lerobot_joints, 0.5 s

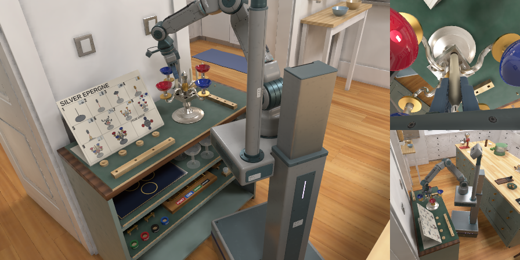R joints -8 31 38 93 -28 73 150, 485 261 244, -2 -20 -98, 99 -10 0, 16. Torso joints 548. Base. Camera -857 610 839, 79 -25 -55, -34 -94 -7
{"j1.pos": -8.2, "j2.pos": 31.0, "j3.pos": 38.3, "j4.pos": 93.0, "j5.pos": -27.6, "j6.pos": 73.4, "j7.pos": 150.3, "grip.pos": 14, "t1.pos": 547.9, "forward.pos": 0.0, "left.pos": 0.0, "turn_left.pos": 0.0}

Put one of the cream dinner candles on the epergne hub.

{"j1.pos": -8.4, "j2.pos": 31.4, "j3.pos": 38.0, "j4.pos": 93.5, "j5.pos": -27.9, "j6.pos": 72.5, "j7.pos": 150.6, "grip.pos": 0, "t1.pos": 547.9, "forward.pos": 0.0, "left.pos": 0.0, "turn_left.pos": 0.0}
